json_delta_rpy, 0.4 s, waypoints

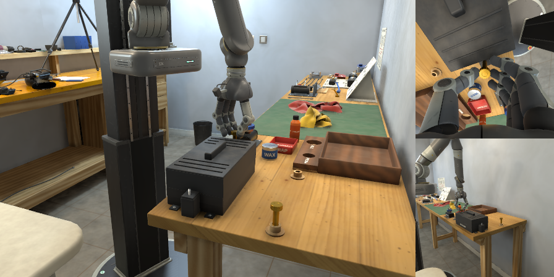R 371 107 132, 0 0 -100, -100 0 0, 20, tips 0 -23 176, 30 19 177, 0 21 178, -30 19 177. Base. Camera 1079 -689 440, -69 66 -30, 69 72 0

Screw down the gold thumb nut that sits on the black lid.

{"arm": {"position": {"x": -0.6, "y": -0.4, "z": 0.3}, "rotation": {"roll": 0.1, "pitch": 0.0, "yaw": -40.2}, "grip": 0.03, "thumb": {"thumb_x": 0.0, "thumb_y": 24.9, "thumb_z": -10.4}, "index": {"index_x": 0.0, "index_y": -11.5, "index_z": -3.6}, "middle": {"middle_x": 0.0, "middle_y": -18.2, "middle_z": -7.1}, "ring": {"ring_x": 0.0, "ring_y": -11.5, "ring_z": -3.6}}}
